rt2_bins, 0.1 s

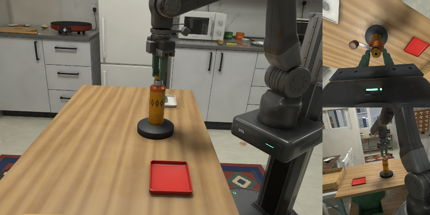R 501 -209 214, 0 0 -100, 12 99 0, 37. Camera 991 469 452, -55 -74 -39, -81 58 6

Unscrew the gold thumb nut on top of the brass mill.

0 128 128 128 128 128 85 170
